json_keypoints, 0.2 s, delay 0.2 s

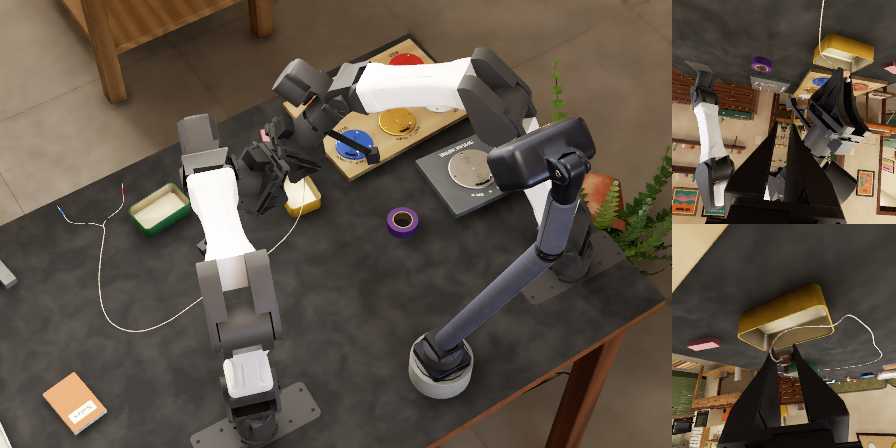R 432 29 55, 22 52 -83, -94 34 -4, 21. L 319 115 171, 8 -83 -56, 100 7 4, 15. Camera -672 563 1595, 51 -29 -81, -49 -87 0
{"right": {"points": [405.2, -32.7, 154.3, 451.0, 22.4, 56.0, 412.8, 36.4, 54.5]}, "left": {"points": [309.1, 214.6, 237.9, 336.2, 116.5, 171.9, 301.1, 113.9, 170.6]}}

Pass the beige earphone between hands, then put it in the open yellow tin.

{"right": {"points": [405.8, -25.1, 121.2, 446.8, 25.3, 18.7, 412.7, 37.6, 17.5]}, "left": {"points": [309.0, 214.5, 237.7, 336.1, 116.4, 171.7, 301.0, 113.9, 170.5]}}
